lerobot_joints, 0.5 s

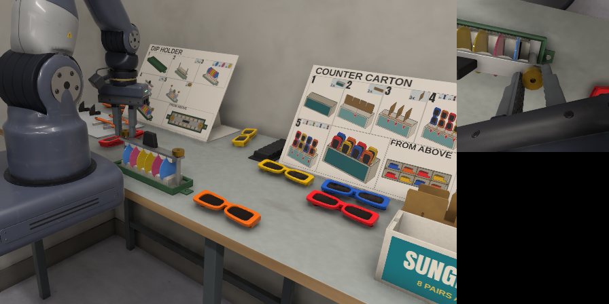R joints -16 15 130 0 35 167, 282 64 898, 0 0 -100, -49 87 0, 25. Torso joints 498. Base. Camera -250 -661 1180, 75 56 -35, 62 -79 5
{"j1.pos": -15.9, "j2.pos": 14.5, "j3.pos": 130.5, "j4.pos": 0.1, "j5.pos": 34.9, "j6.pos": 166.6, "grip.pos": 23, "t1.pos": 498.3, "forward.pos": 0.0, "left.pos": 0.0, "turn_left.pos": 0.0}

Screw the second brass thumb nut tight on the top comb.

{"j1.pos": -15.9, "j2.pos": 14.7, "j3.pos": 130.5, "j4.pos": 0.0, "j5.pos": 34.8, "j6.pos": 163.5, "grip.pos": 36, "t1.pos": 498.3, "forward.pos": 0.0, "left.pos": 0.0, "turn_left.pos": 0.0}
